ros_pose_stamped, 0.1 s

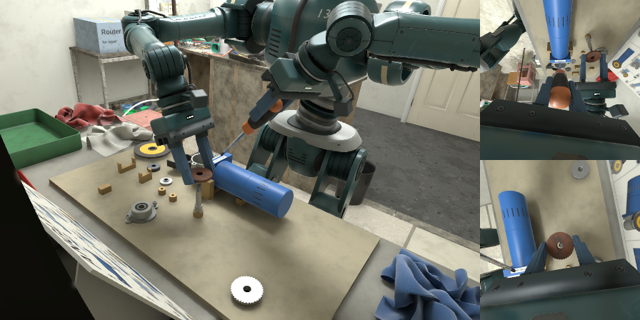R 488 24 115, 0 44 -90, 100 1 0, 49. L 385 89 229, 0 -62 -79, 97 -20 16, 29. Base. Camera 875 405 438, -71 -52 -47, -62 78 7
right_pose: {position: {x: 0.4876, y: 0.0239, z: 0.1149}, orientation: {x: -0.685, y: -0.693, z: -0.160, w: 0.159}}
right_gripper: {position: 0.0488}
left_pose: {position: {x: 0.3850, y: 0.0893, z: 0.2291}, orientation: {x: 0.749, y: 0.577, z: -0.198, w: 0.258}}
left_gripper: {position: 0.0289}
base: {forward: 0.0000, left: 0.0000, turn_left: 0.000}

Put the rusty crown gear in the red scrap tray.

right_pose: {position: {x: 0.4877, y: 0.0237, z: 0.1196}, orientation: {x: -0.685, y: -0.693, z: -0.160, w: 0.159}}
right_gripper: {position: 0.0389}
left_pose: {position: {x: 0.3849, y: 0.0893, z: 0.2293}, orientation: {x: 0.749, y: 0.577, z: -0.198, w: 0.259}}
left_gripper: {position: 0.0000}
base: {forward: 0.0000, left: -0.0002, turn_left: 0.000}
